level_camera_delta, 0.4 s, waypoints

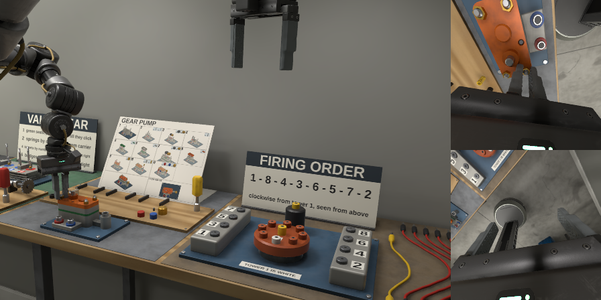R 58 -2 681, 0 100 0, 61 0 -79, 110. L -477 400 1126, 0 100 0, -76 0 -64, 12. Camera 484, 1 22 98, 100 -3 0

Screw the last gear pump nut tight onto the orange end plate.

R500500500500500500500 L500500500500605500494
